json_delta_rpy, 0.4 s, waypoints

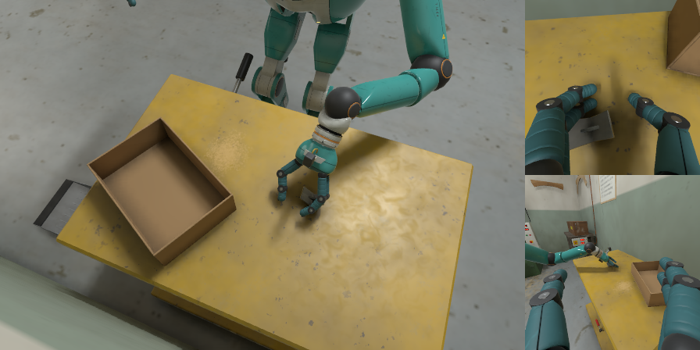R 401 -221 280, 51 86 -7, 86 -51 2, 126, tips 0 -75 146, 12 74 147, -12 74 147. L 676 206 27, 73 -15 -67, -21 -98 -2, 44, tips 0 31 145, 12 -30 147, -12 -30 147. Camera 1008 293 780, -43 -21 -88, -38 92 -4

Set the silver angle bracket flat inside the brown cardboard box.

{"right": {"position": {"x": 0.1, "y": 0.0, "z": 0.0}}, "left": {"position": {"x": -1.5, "y": 35.9, "z": 1.5}, "grip": 0.36, "thumb": {"thumb_x": 0.0, "thumb_y": 0.5, "thumb_z": 0.0}, "index": {"index_x": 0.0, "index_y": -0.7, "index_z": -0.1}, "middle": {"middle_x": 0.0, "middle_y": -0.7, "middle_z": -0.1}}}
